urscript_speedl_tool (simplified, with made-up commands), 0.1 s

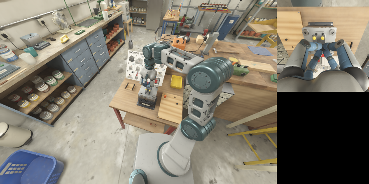R 67 514 461, 0 100 0, -45 0 89, 12, tips 0 -16 156, 15 0 156, 0 15 155, -15 0 156. Base. Camera 748, 0 80 60, 100 0 0

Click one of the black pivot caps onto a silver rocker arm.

speedl(in_tool([0.000, 0.000, 0.000, 0.00, 0.00, 0.00]), a=5)
rq_move(243)
set_thumb([0.000, 0.000, 0.000])
set_index([0.000, 0.000, 0.000])
set_middle([0.000, 0.000, 0.000])
set_ring([0.000, 0.000, 0.000])
set_base([0.000, 0.000, 0.00])
